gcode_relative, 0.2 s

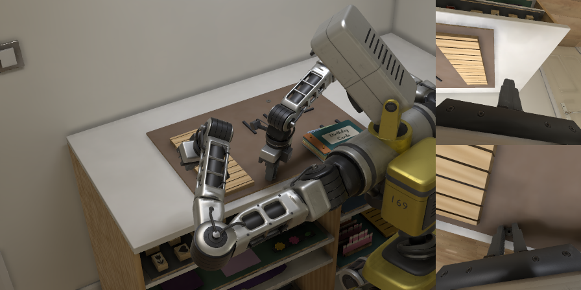R 367 75 22, 15 5 -99, 30 -95 0, 16. L 410 330 169, 60 0 -80, 25 95 19, 0. Base. Camera -652 1076 1172, 63 -50 -59, -65 -76 -5

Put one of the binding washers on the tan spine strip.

T1 G91 G1 X-1.3 Y-6.8 Z11.6 A0.1 B0.0 C1.6 S12.8
